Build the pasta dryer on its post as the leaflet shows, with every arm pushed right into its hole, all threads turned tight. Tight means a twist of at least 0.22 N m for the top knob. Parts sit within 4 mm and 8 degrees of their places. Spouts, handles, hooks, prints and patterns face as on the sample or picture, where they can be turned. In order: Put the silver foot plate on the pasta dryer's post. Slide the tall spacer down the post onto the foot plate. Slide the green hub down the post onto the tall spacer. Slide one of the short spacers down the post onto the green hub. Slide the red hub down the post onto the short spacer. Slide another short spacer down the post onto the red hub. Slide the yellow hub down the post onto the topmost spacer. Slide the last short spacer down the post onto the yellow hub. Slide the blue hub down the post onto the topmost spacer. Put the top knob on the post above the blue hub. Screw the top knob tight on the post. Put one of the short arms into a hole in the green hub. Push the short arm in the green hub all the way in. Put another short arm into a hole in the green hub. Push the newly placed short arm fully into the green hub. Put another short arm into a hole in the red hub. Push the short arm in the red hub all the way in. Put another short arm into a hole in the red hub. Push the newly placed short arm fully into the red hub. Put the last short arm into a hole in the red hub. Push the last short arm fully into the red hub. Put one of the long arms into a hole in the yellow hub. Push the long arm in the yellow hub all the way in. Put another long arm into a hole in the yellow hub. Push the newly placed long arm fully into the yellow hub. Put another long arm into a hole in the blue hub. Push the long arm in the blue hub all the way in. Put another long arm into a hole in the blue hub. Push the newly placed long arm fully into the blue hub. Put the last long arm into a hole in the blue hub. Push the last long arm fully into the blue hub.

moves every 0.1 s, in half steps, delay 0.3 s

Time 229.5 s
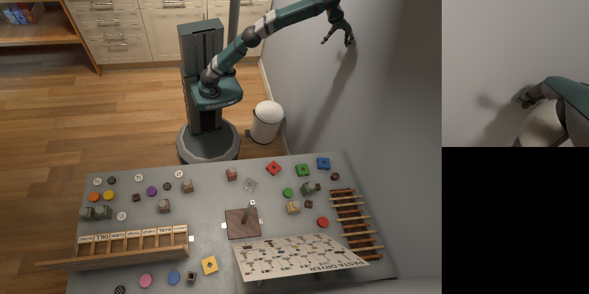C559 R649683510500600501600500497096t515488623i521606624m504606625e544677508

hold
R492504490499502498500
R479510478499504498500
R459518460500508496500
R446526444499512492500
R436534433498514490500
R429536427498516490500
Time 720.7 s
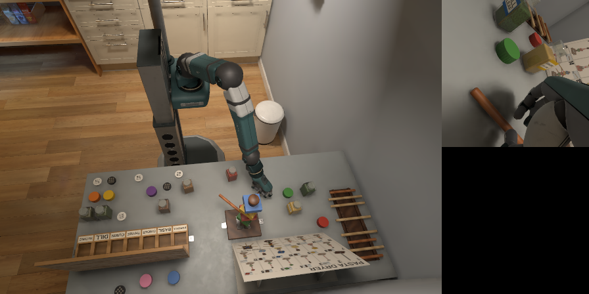C559 R555776347483597484579504439009t517529606i518563608m506543574e512648409

R503514503
R501508502500500500500
Rt500501500
Ri499501502
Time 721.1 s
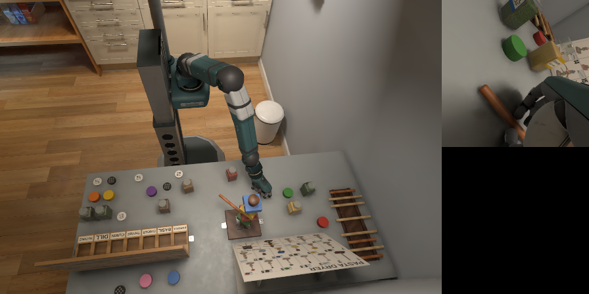C559 R556780347484597483580503440008t517530606i518563607m506543574e513651407

Rt501502500i500500502
Rt500505500i500497501
R499506503i500496501
Rt500504500
Ri500496501
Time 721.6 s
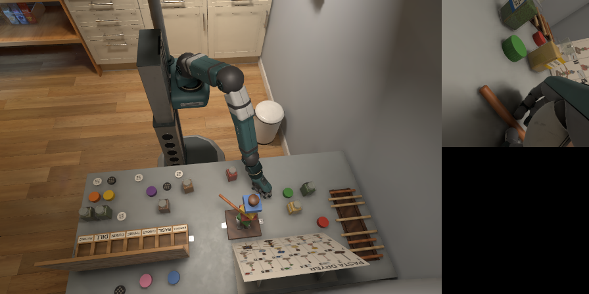C559 R556780347484597483580503440007t517531606i518562606m506543574e513651407

Rt500502500i500496501
Rt500498499i500499499
Rt501501498i501498498m500500498
Rt501503497i501496497m500500497
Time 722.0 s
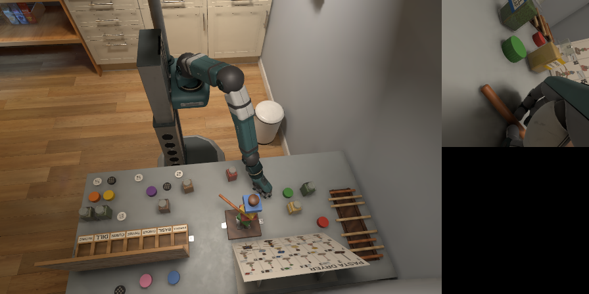C559 R556780347484597483580503440001t517535606i518560608m506543574e513651408

Ri501496499m500500497
Rt500504499m500500497
Rm500500497
Rm500500497
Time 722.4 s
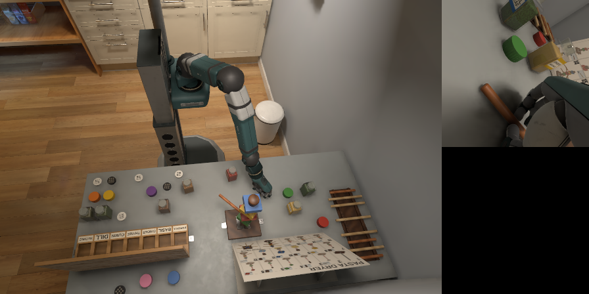C559 R556780348484597483580503440001t518535605i519559606m506544572e513651407

Ri500496499m500500497
R498498501i500495499m500500497
R496486501m500500497
R498474501m500500497
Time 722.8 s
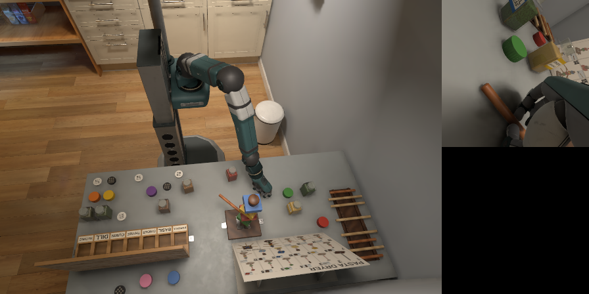C559 R556780347484597483580503440000t518536605i519558606m506544568e513651407

R500468500t500502499i500497499
R502466499t500501500i500498500m500501499
R502470499i500498499m500501501
R509472501m500500502
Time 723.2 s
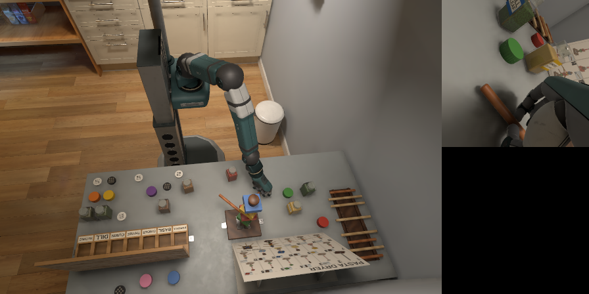C559 R556776348484597483580503440000t518536606i518558607m506544564e513649408

R520478501501500497500t500503499
R537484501503500497500
R551492500502500495500
R560496500502500495500
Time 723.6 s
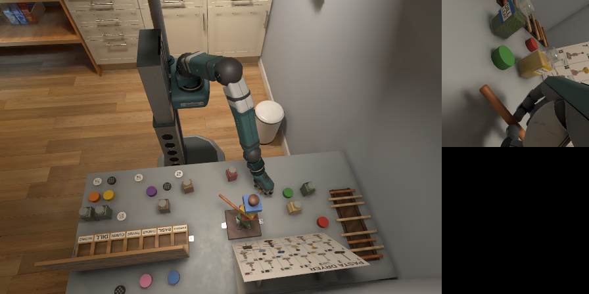C559 R557770348484597484580503440001t518535606i518558608m506544565e512645411

R565498501504500494500
R567498502504500494500
R567498502503500492500
R567496502503502492500
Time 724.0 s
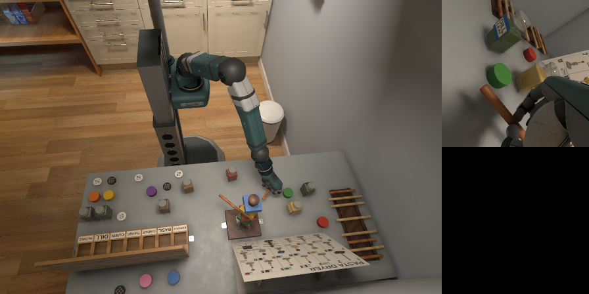C559 R568769348487598486580502440000t518535606i518558608m506544566e515646412

R566496500504502494500
R560498500504502494500
R552502501
R535510502501500497500
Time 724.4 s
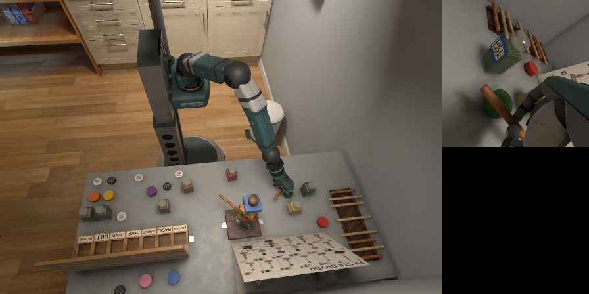C559 R581768348491599489579500439000t518535606i518558608m506544566e520651413

R518516502501500497500
R507516502
hold
hold
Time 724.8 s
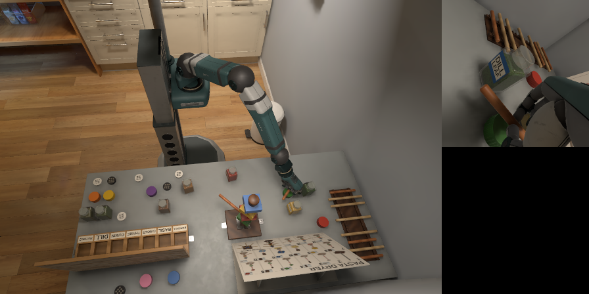C559 R590769348493599491579500439000t518535606i518558608m506544566e524656413

hold
R501506502502502499500
R501510502
R501514502502502499500
R500514500502504499500
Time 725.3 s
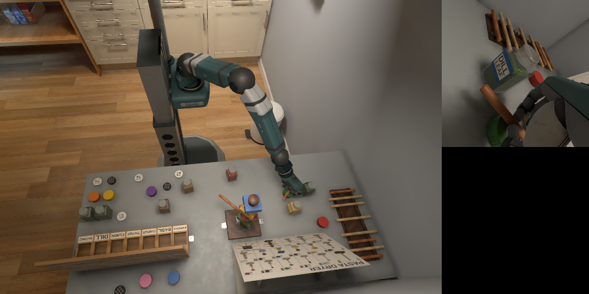C559 R591771348494599491579499439000t518535606i518558608m506544566e525657413

hold
hold
R500502500500500500500i501497499m500500501
Rt500501500
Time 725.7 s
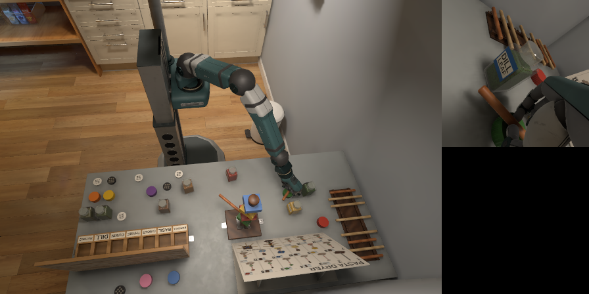C559 R591773348495600493578500437000t518536606i518558608m506544566e525659413

Ri500498499
Ri500499500
Rt500499500i499501500m500500499
Rt500497501i499504500
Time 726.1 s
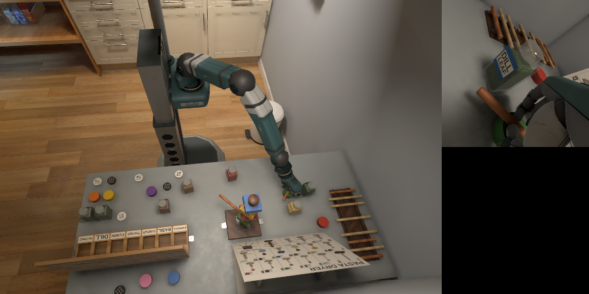C559 R591774348495600493578499437000t518535606i519558607m506544566e525659413

Rt500495501i499505500
R500500500
Rt500496501
Rt500498500i500501500
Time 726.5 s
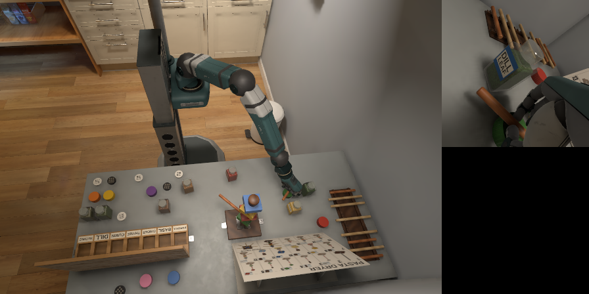C559 R591774348495600493578500437002t517534606i518559607m506544566e525660413

Rt500498499
hold
Rt500500499i500501500m500500503
Rt500501500m500500505
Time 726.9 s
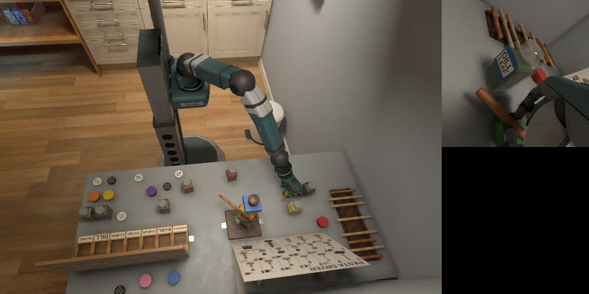C559 R591774348495600493578500437009t517529606i518563607m506544566e525659413

Rm500500506
R500498500m500500505
R500488500
R500478500m500500502
R500470500
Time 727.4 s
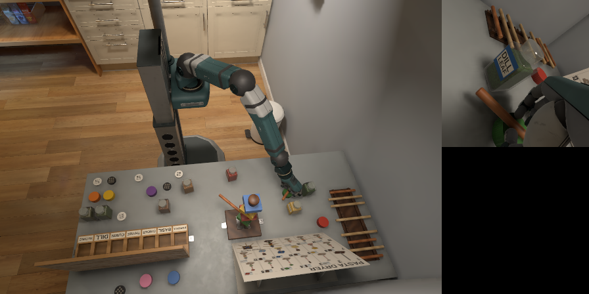C559 R591774348495600493578500437009t518530606i518564607m506544571e525660413

R500468500t500499500m500500501
R500470500
R500476500
R501486502
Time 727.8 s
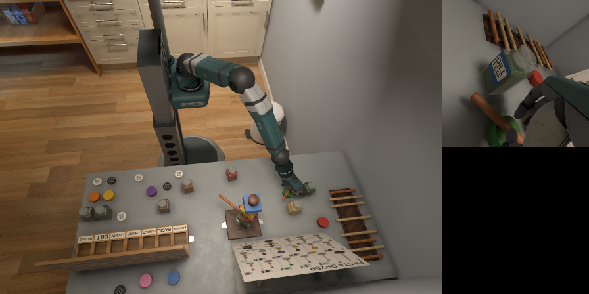C559 R591769348495600493578500437009t518530606i518564607m506543573e524657413

hold
hold
hold
Rt500499501i499502502m500500501
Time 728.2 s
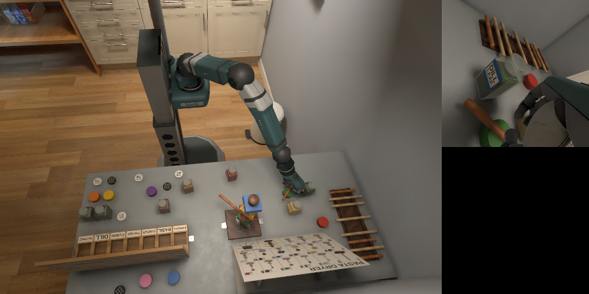C559 R591765348495600493578499437010t518529606i518564607m506543574e523654414

Rt501494509i499510511m499501512
Rt501482517i500525518m498510532
Rt500469517i500534514m497538547
Rt499469509i504526506m498559538
Rt498477501i504513500m500553519
Rt497488497i504506498m501526502
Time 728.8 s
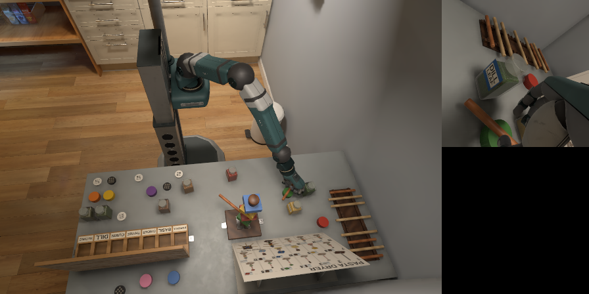C559 R591765348495600493578500437032t519518619i516583623m505547596e523653414

Rt498494498m501511499
hold
hold
hold
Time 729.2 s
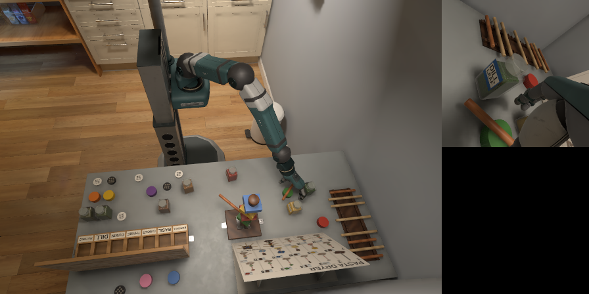C559 R591765348495600493578500437096t516490624i521602626m504602625e523653414

R500498500t500501501i500502500m500499500
R501494504496500495500t500517502i500491500m500488500
R506490510492500490500
R509484518488500485500t500512501i500489500m500488500
R513480523486500482500t500505500i500491500m500488500
